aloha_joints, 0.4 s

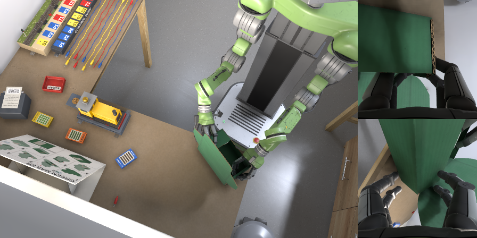R joints 3 -26 54 92 59 -96 -26, 553 -101 883, 61 46 -64, 27 64 72, 80, tips 18 -46 146, 18 50 146, -18 46 146, -18 -46 146. L joints -9 -28 65 77 26 -78 -73, 601 102 868, 73 -18 -67, 24 97 0, 3, tips 18 12 144, 18 -6 141, -18 -11 143, -18 8 142. Torso joints 617. Base. Camera 1019 27 2281, -33 -19 -92, -55 84 2
[-0.150, -0.496, 1.143, 1.347, 0.459, -1.364, -1.272, 0.02, 0.018, 0.012, 0.144, 0.018, -0.006, 0.141, -0.018, -0.011, 0.143, -0.018, 0.008, 0.142, 0.060, -0.449, 0.941, 1.612, 1.033, -1.668, -0.457, 0.63, 0.018, -0.046, 0.146, 0.018, 0.050, 0.146, -0.018, 0.046, 0.146, -0.018, -0.046, 0.146, 0.617, 0.000, 0.000, 0.000]

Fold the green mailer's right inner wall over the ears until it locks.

[-0.152, -0.480, 1.136, 1.324, 0.457, -1.371, -1.268, 0.00, 0.018, -0.008, 0.132, 0.018, 0.019, 0.126, -0.018, 0.020, 0.125, -0.018, -0.018, 0.126, -0.064, -0.483, 0.925, 1.681, 0.775, -1.576, -0.384, 0.56, 0.018, -0.038, 0.146, 0.018, 0.048, 0.146, -0.018, 0.038, 0.146, -0.018, -0.037, 0.146, 0.617, 0.000, 0.000, 0.000]
